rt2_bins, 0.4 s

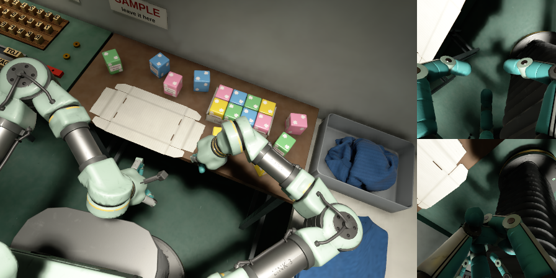R 431 -188 125, 0 37 -93, -98 -20 -8, 37, tips 0 34 101, -16 -8 123, 15 -22 105. L 322 -43 138, 36 1 -93, -44 -88 -18, 47, tips 0 34 136, 26 -15 133, -26 -15 133. Base. Camera 126 -211 907, 45 0 -90, 20 -98 9

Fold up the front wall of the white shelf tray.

0 128 134 120 132 117 154 216 128 129 127 128 128 128 129 128 128 127 127 126 128 128 127 175 128 128 126 129 127 129 127 127 129 128 128 128
